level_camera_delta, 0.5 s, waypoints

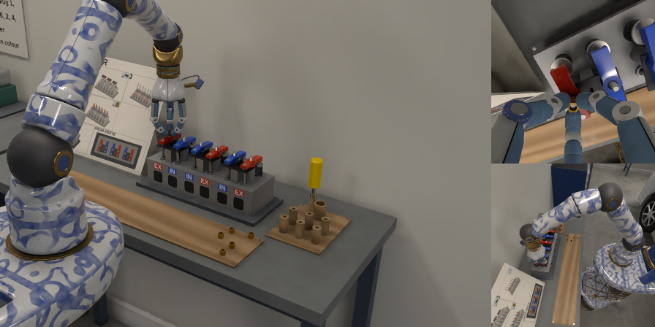R -179 590 1445, 0 100 0, 6 0 -100, 8, tips 0 -12 147, 10 6 147, -11 6 146. Base. Camera 737, 2 43 90, 100 -4 0

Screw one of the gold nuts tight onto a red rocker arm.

R500500499500391501507t500496500i503501499m498501499 B500500500
